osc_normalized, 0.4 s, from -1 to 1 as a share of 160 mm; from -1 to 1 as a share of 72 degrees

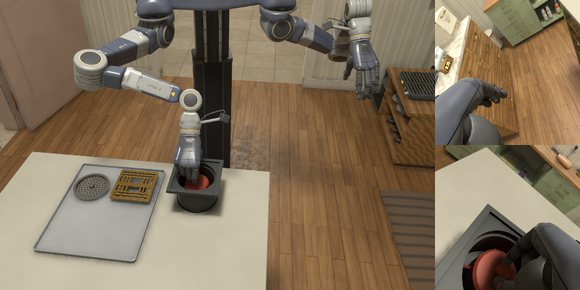R 505 -126 91, 0 2 -100, 97 -23 0, 6, tips 17 32 124, 16 61 125, 7 45 63, -10 43 56, -22 41 51. L 354 399 280, 0 0 -100, -100 0 0, 96, tips 15 12 123, 21 -106 124, 4 -106 125, -13 -107 122, -28 -104 102. Base. Camera 1313 -158 904, -76 9 -65, 13 99 -1

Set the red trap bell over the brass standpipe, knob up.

[-0.002, 0.003, -0.088, 0.000, 0.000, 0.000, 1.00, 0.000, 0.000, 0.000, 0.000, 0.000, 0.000, 0.000, 0.000, 0.000, 0.000, 0.000, 0.000, 0.000, 0.000, 0.000, 0.000, 0.000, 0.000, 0.000, 0.000, 0.000, -1.00, 0.000, 0.000, 0.000, 0.000, 0.000, 0.000, 0.000, 0.000, 0.000, 0.000, 0.000, 0.000, 0.000, 0.000, 0.000, 0.000, 0.000, 0.000]
